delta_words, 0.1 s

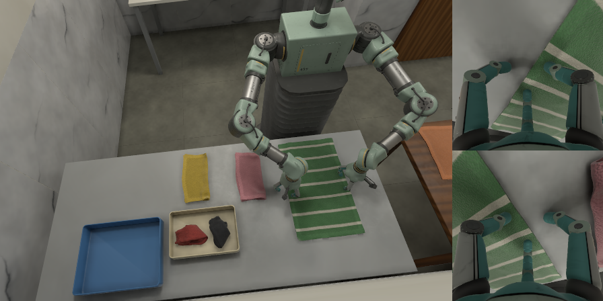R 228 1212 442, 0 100 0, -59 0 81, 62, tips 0 -39 146, 33 19 147, -34 20 147. L 520 1212 475, 0 100 0, -41 0 -91, 63, tips 0 39 147, 34 -20 146, -34 -20 146. Base. Camera 2029, -5 88 48, 100 5 0

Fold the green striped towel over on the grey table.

R right 1 down 2 away 1 tipaway 0 close 9t500503500i496497500m504498500 L left 1 down 4 tipaway 0 close 9t500496500i496502500m504503500 B500500500
